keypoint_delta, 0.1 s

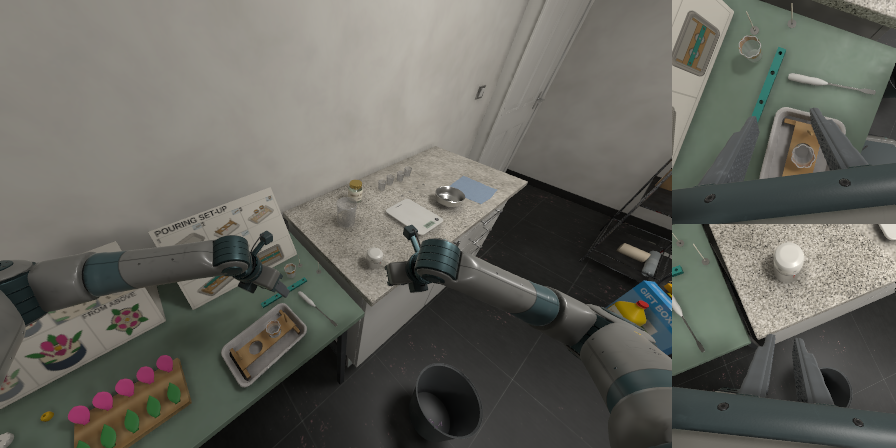R 177 588 417, -6 89 45, 99 1 12, 24. L -187 632 422, 13 94 31, 92 0 -39, 68. Base. Head -6 41. Camera 1637, 0 66 75, 100 0 0

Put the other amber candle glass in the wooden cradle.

R500500500500500500500500500 L513497553491500520481500488 B500500500
